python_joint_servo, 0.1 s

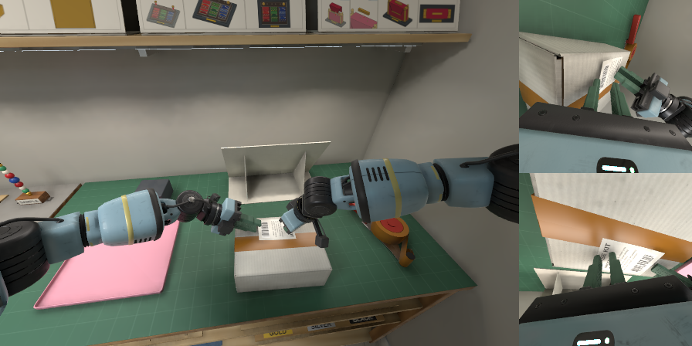R joints 108 34 -117 106 70 -52 50, 493 -123 120, 30 17 -94, -51 86 0, 15. L joints 85 31 -96 84 -44 32 16, 495 -12 131, 1 -87 -49, 2 -49 87, 20. Torso joints 491. Base. Camera 133 -5 627, 78 -4 -62, -6 -100 0
right.servo_j([1.892, 0.592, -2.037, 1.853, 1.222, -0.902, 0.872])
right.gripper.move(0.015)
left.servo_j([1.480, 0.538, -1.680, 1.472, -0.765, 0.562, 0.277])
left.gripper.move(0.020)
torso.move(0.491)
base.move(0.000, 0.000, 0.000)

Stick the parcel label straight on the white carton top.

right.servo_j([1.885, 0.587, -2.041, 1.846, 1.216, -0.900, 0.874])
left.servo_j([1.495, 0.619, -1.671, 1.535, -0.762, 0.587, 0.275])
left.gripper.move(0.033)
